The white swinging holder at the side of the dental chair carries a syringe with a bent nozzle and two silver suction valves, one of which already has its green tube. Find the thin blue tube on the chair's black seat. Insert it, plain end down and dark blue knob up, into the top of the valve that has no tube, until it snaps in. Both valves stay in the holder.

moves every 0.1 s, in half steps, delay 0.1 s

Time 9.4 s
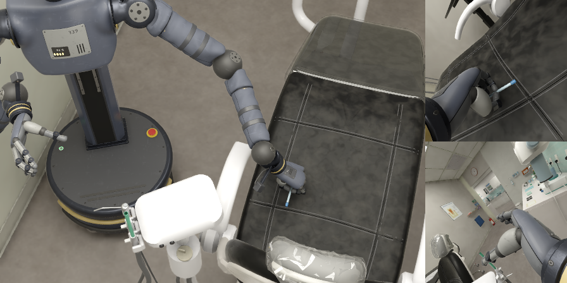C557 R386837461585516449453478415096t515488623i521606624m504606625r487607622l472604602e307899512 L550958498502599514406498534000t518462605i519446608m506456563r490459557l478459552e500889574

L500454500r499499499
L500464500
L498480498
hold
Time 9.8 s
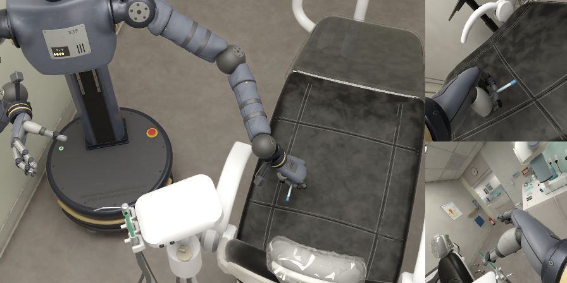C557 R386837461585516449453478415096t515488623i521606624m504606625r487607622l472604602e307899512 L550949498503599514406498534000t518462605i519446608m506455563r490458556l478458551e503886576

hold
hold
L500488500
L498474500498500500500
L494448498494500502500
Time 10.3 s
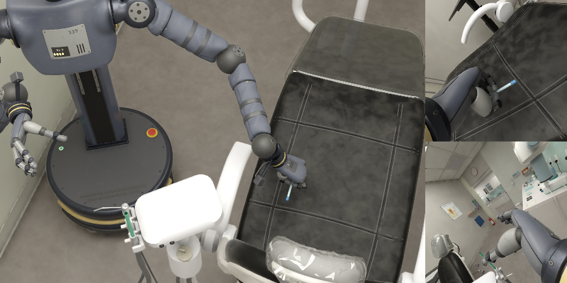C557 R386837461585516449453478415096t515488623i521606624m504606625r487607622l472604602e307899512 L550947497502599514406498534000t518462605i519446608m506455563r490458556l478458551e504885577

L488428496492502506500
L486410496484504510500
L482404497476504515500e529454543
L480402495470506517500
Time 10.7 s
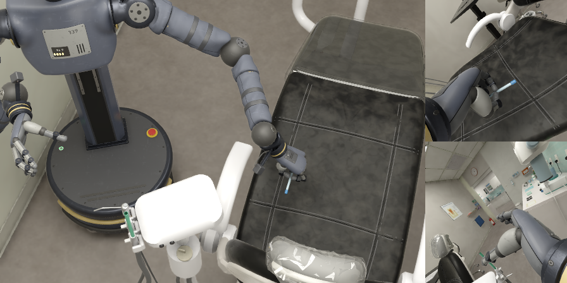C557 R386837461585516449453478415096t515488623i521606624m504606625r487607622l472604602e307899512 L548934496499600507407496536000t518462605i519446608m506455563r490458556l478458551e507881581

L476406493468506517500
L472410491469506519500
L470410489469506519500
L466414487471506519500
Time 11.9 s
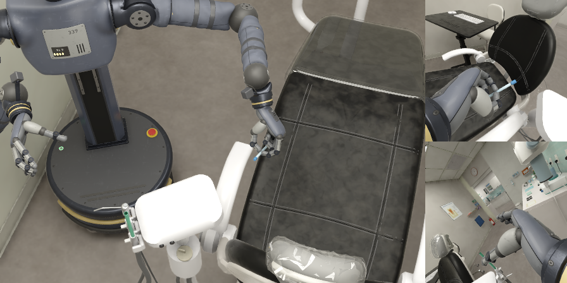C557 R386837461585516449453478415096t515488623i521606624m504606625r487607622l472604602e307899512 L520881484460575447415492552000t518462606i519446608m506455563r490457556l478458551e513867600

L421468466469504519500
L417476464468504517500
L417484462468506517500
L415492462469508519500
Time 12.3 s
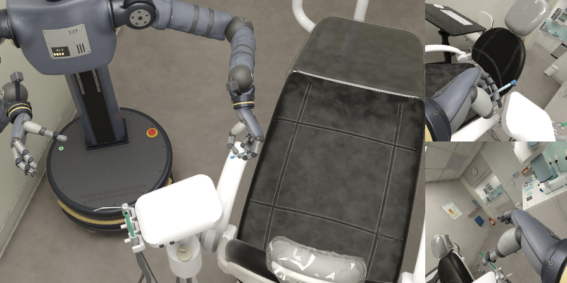C557 R386837461585516449453478415096t515488623i521606624m504606625r487607622l472604602e307899512 L503873476450555433418493557000t518462606i519446608m506455563r490457556l478458551e509878596

L413496462469506519500
L413502460468506517500
L413504460468506517500
L413504460468506517500t503481489i506522481
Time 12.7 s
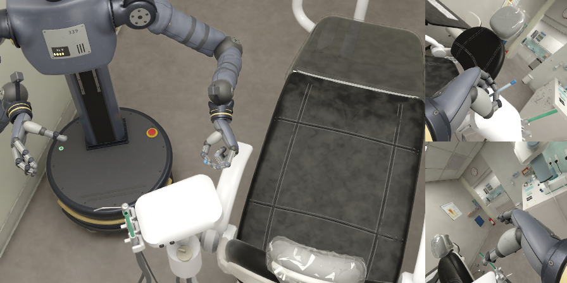C557 R386837461585516449453478415096t515488623i521606624m504606625r487607622l472604602e307899512 L484871467440531426421497562000t518462606i519446608m506455563r490457556l478458551e499894589

L413504460469506519500
L413506458471506519500
L413508458470504517500e411556461
L409508457472504515500
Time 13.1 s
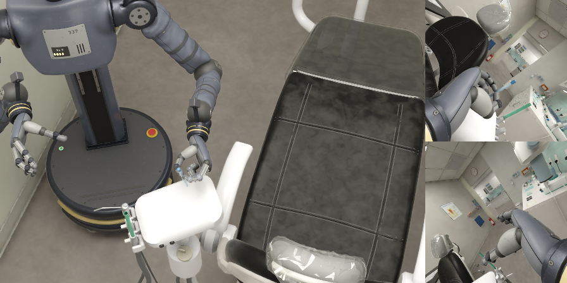C557 R386837461585516449453478415096t515488623i521606624m504606625r487607622l472604602e307899512 L465871458435505425425501566000t518462606i519446608m506455563r490457556l478458551e482910580

L405510455478504513500
L405510453486502508500
L409512455
L423514460498500500500
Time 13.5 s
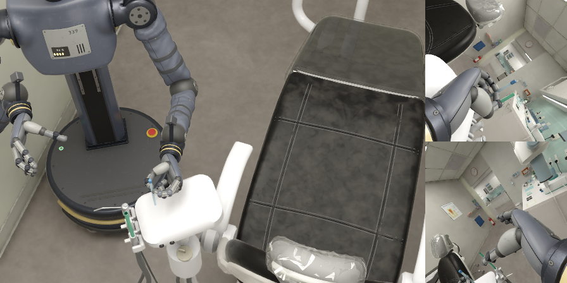C557 R386837461585516449453478415096t515488623i521606624m504606625r487607622l472604602e308899512 L442872447433486427426505567000t518462606i519446608m506455563r490457556l478458551e456919568

L439516468
L461514477
L478510487
L492506494
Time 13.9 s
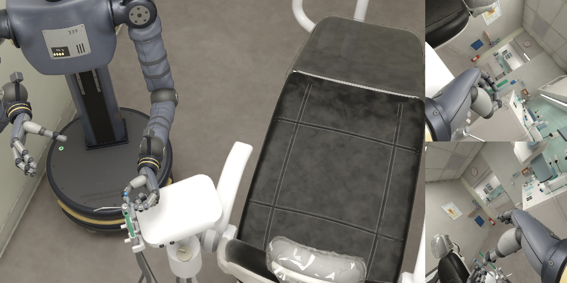C557 R386837461585516449453478415096t515488623i521606624m504606625r487607622l472604602e308899512 L431875441433486427426506567000t518462606i519446608m506455563r490457556l478458551e447920564

hold
hold
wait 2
L498502500i506522480
L498504502
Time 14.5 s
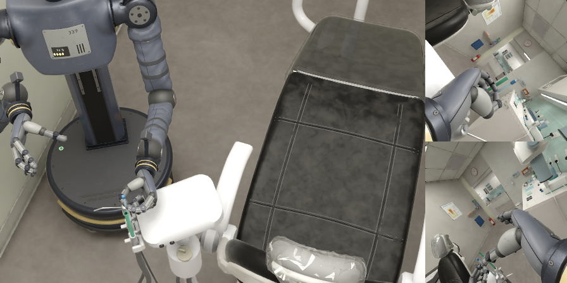C557 R386837461585516449453478415096t515488623i521606624m504606625r487607622l472604602e307899512 L430876440433486427426506567000t518462606i519446608m506455563r490457556l478458551e446920563

L496504502502500502500
L496504502
L496504502502500500500
L498504502502500500500
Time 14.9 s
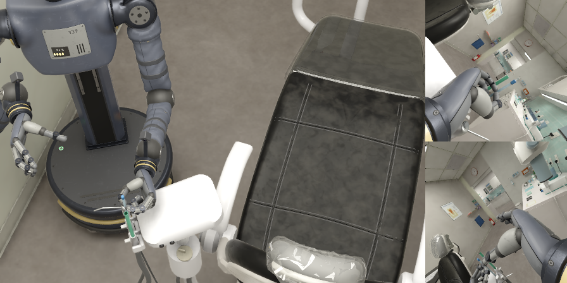C557 R386837461585516449453478415096t515488623i521606624m504606625r487607622l472604602e307899512 L429877441433487427426504567000t518463606i519446608m506455563r490457556l478458551e445920564

L500506500
L500508500
L500508500
L500508500t502481490i506522479
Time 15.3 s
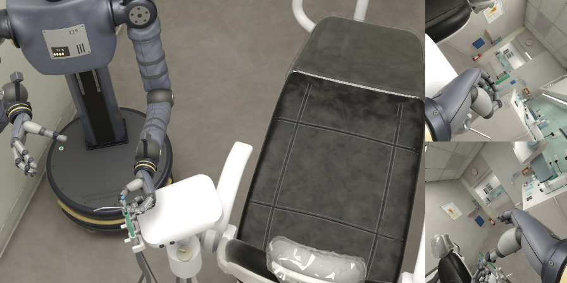C557 R386837461585516449453478415096t515488623i521606624m504606625r487607622l472604602e307899512 L429878441433487427426504567000t518463606i519446608m506455563r490457556l478458551e445920564

L500508500
L500512498
L502516498
L502516498
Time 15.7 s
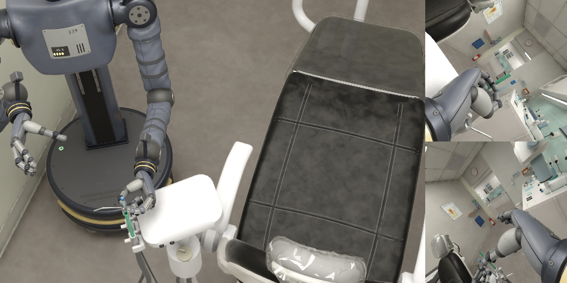C557 R386837461585516449453478415096t515488623i521606624m504606625r487607622l472604602e307899512 L429879441433486427426504567000t518462606i519446608m506455563r490457556l478458551e445921564

L502520498
L504524496
hold
hold
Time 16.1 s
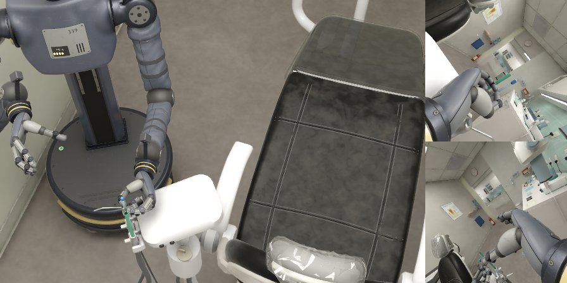C557 R386837462585516449453478415096t515488623i521606624m504606625r487607622l472604602e307899512 L429879441433486427426505567000t519463606i519446608m506455563r490457556l478458551e445920564

hold
L502516498
L502508500
L502504500
L502500500
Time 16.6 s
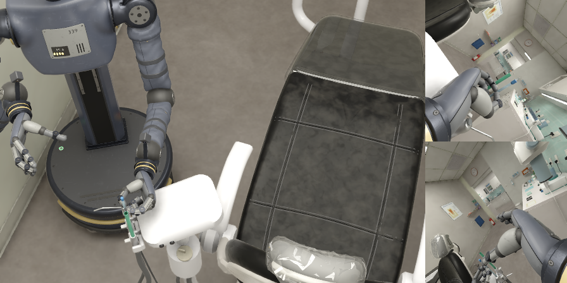C557 R386837461585516449453478415096t515488623i521606624m504606625r487607622l472604602e307899512 L429879441433487427426504567000t519463606i519446608m506455563r490457556l478458551e445921564

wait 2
Lt500486493i504518485
Lt500495498i501507496
Lt500501500i500499500
Lt500502500i500498500
L500500500t501503500i500496500
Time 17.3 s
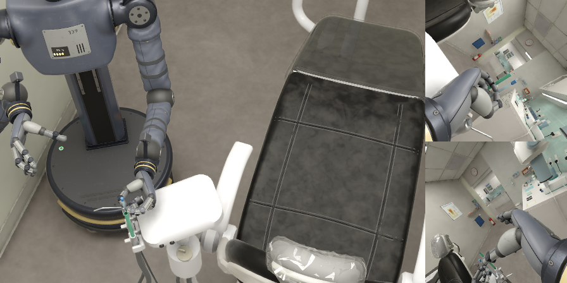C557 R386837461585516449453478415096t515488623i521606624m504606625r487607622l472604602e307899512 L429879441433487427426504567000t518463606i519446609m506455563r490457556l478458551e445921564

Lt500504500i499495500
Lt499510500i498488500m500501505r500502504l500502504
Lt499508500i499490499m500501506r500501504l500501503
Lm500499507r500502507l501502506
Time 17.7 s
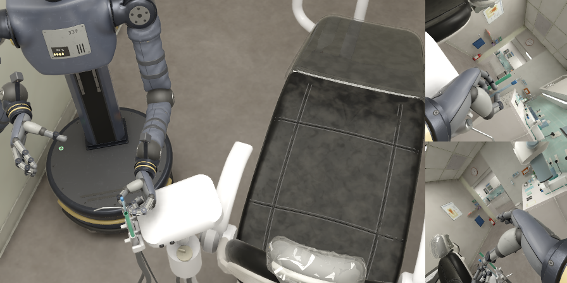C557 R386837461585516449453478415096t515488623i521606624m504606625r487607622l472604602e307899512 L429879441433487427426504567006t518468606i518440609m506456563r490457556l478459551e445921565

Lm500500506r500500504l501501503
Lm500500505r500500504l500500502
Lm500501504r500500502l500500502
Lr500500502
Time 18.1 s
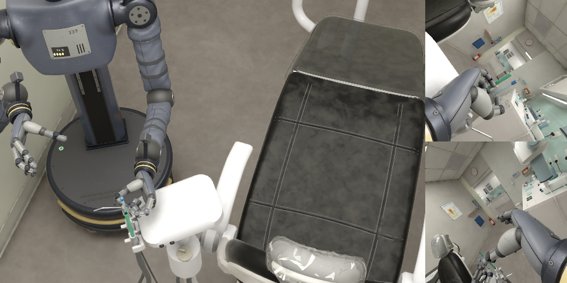C557 R386837461585516449453478415096t515488623i521606624m504606625r487607622l472604602e307899512 L429879441433487427426504567014t518474606i518433608m506456572r490459563l478461556e445921564

L506498506r500500502
L512498514t499500500l501500502
L525494525r500501501
L535490533r500501501
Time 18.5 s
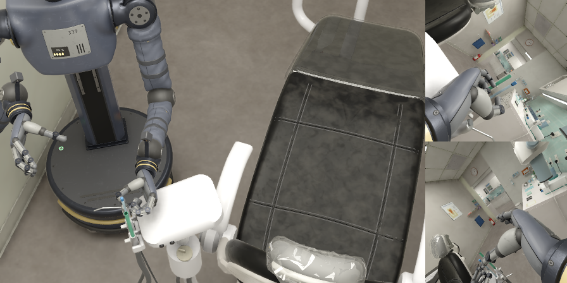C557 R386837461585516449453478415096t515488623i521606624m504606625r487607622l472604602e307899512 L430879442433487427426504567014t518474606i518432608m506456574r490459565l478461558e446921566

L545484539
L549480541e557496534
L543482537
L535484529
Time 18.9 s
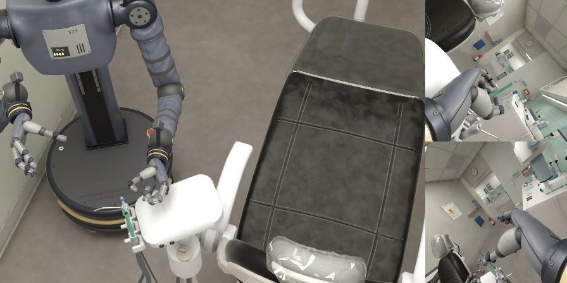C557 R386837461585516449453478415096t515488623i521606624m504606625r487607622l472604602e307899512 L441875451433487427426504567014t517474606i518432608m506456574r490460566l479461559e457920573

L523488519
L514492510
L506496504
hold
